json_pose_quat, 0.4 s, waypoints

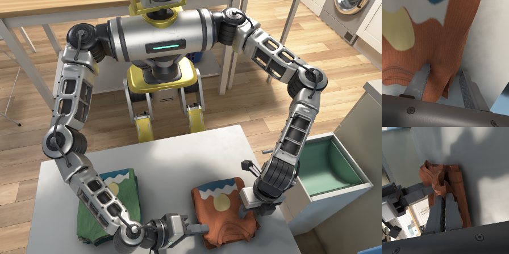R 555 4 744, 0 88 -47, 0 -47 -88, 4. L 538 155 729, 7 -14 -99, 1 99 -14, 48. Base. Camera 727 -79 1439, -60 15 -79, 24 97 1
{"right": {"position": [0.555, 0.004, 0.744], "rotation": [0.515, -0.857, -0.001, -0.001], "gripper": 0.004}, "left": {"position": [0.538, 0.155, 0.729], "rotation": [0.035, 0.000, 0.997, -0.070], "gripper": 0.048}, "base": [0.000, 0.000, 0.000]}

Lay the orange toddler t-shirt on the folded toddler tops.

{"right": {"position": [0.556, 0.004, 0.744], "gripper": 0.006}, "left": {"position": [0.538, 0.154, 0.722]}}
